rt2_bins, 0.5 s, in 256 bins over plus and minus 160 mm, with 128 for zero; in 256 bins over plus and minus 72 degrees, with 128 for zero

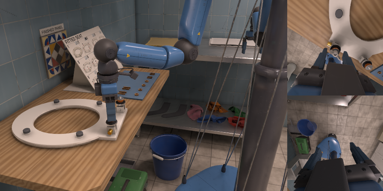R 270 -442 112, 0 0 -100, -57 -82 0, 94. L 110 607 94, 0 0 -100, 91 -41 0, 52. Base. Camera -577 928 509, 75 -50 -42, -56 -83 -2

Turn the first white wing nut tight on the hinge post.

0 128 128 128 128 128 128 0 128 128 127 128 128 233 115 128 128 128
